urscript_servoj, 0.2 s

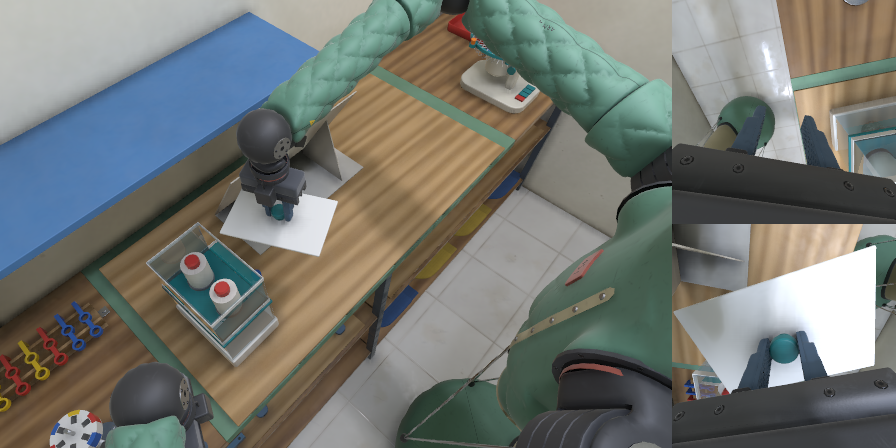R joints 100 23 -100 108 -83 82 -22, 672 72 305, 0 -1 -100, -96 -28 1, 31. L joints 108 85 -114 130 87 -84 -77, 537 458 250, 0 0 -100, 84 -54 0, 43. Torso joints 774. Base. Camera 278 432 1021, 33 -46 -82, -82 -57 0
servoj([1.7461, 0.4001, -1.7407, 1.8926, -1.4523, 1.4291, -0.3812]) # right
rq_move(184) # right
servoj([1.8810, 1.4893, -1.9851, 2.2761, 1.5149, -1.4691, -1.3510]) # left
rq_move(154) # left
set_torso([0.774])
set_base([0.000, 0.000, 0.0000])

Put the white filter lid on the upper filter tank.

servoj([1.7577, 0.3143, -1.7333, 1.8070, -1.4313, 1.4285, -0.2153]) # right
rq_move(212) # right
servoj([1.8820, 1.4893, -1.9842, 2.2766, 1.5162, -1.4702, -1.3507]) # left
set_base([0.000, 0.000, -0.0002])
